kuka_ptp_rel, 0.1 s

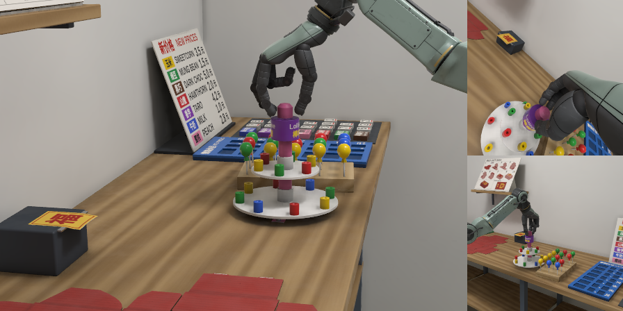R joints 17 20 106 15 -92 -22, 650 -99 1059, 0 -1 -100, 99 17 0, 33, tips 19 30 148, 31 82 150, 8 82 150, -13 48 79. Torso joints 777. Base. Camera 317 1330 1324, 28 -93 -24, -96 -29 -2

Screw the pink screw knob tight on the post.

PTP_REL {A1 1.28, A2 1.90, A3 -3.18, A4 4.87, A5 -2.44, A6 -8.34}
